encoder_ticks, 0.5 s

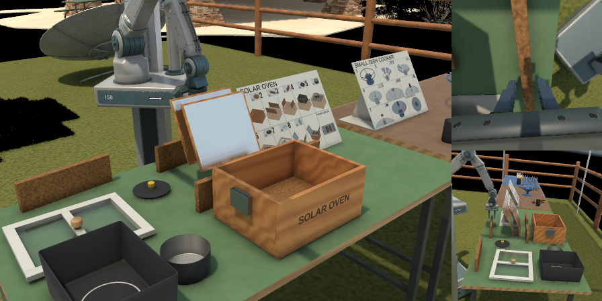R joints -45 40 5 114 -6 27 92, 363 347 115, -1 0 -100, -62 -79 1, 34. Torso joints 598. Base. Camera 1831 677 656, -91 -14 -39, -15 99 -2
1537,2505,2102,3341,1978,2355,3099,34,598,0,0,2048

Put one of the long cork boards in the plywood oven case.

1589,2555,2097,3328,1968,2319,3050,34,598,0,0,2048
